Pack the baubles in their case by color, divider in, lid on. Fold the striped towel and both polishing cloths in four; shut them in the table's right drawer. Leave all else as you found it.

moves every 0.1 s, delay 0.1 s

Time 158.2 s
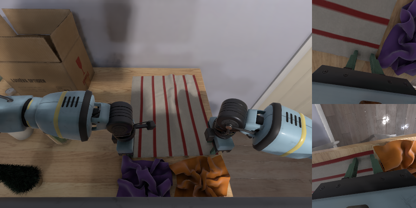C551 R552639309501600500504500400036e616578268 L473640307500600500503500400036e401562294 E500552

hold
R500501500 L500503500
R500502500 L500502500
hold
R500502500
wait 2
R500502500500500501495 L500501500500500500495
hold
R500502500500500500500
hold
R500502500500500500496 L500502500501500500497
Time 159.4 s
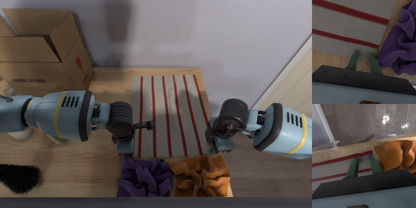C551 R552639309500600500504500400032e617578268 L473640307500600499503499400031e401562294 E500552

hold
hold
hold
R500502500500500500496 L499502500500499500495
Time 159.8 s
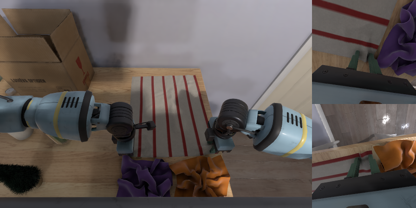C551 R552639309500600500504500400028e617578268 L473640307500600500503500400028e401562294 E500552

hold
L500502500500500500500
hold
R500502500500500500496 L500502500500500500496
hold
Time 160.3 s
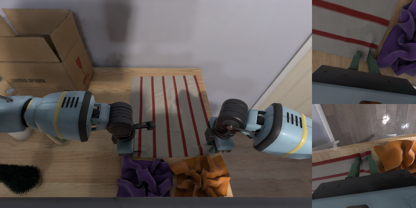C551 R552639309500600500504500400020e617578268 L473640307500600500504500400019e401562294 E500552

hold
hold
R501502500500500500496 L499501500500500500496
hold
hold
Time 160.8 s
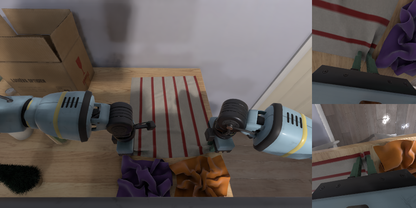C551 R552639309500600501504501400016e617578268 L473640307500600500504500400015e401562293 E500552

hold
R500502500500500499496 L500502501500500500496
hold
hold
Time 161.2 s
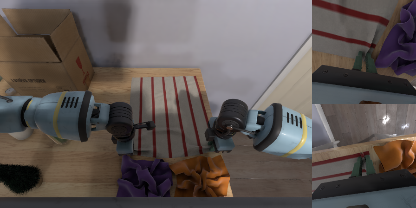C551 R552639309501600501504501400012e617579268 L473640307500600500504500400012e401562294 E500552

hold
R500502501500500500497 L500501500500500500497
R500502501500500500497
hold
hold
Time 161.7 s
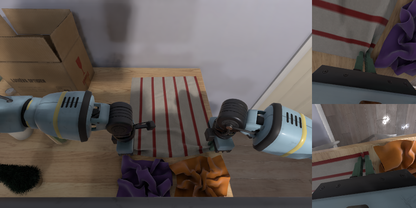C551 R552639309501600501504500400009e617578268 L473640307500600500504500400008e401562293 E500552

R500502500500500500497 L500502501500500500497
hold
L500501500500500500505
hold
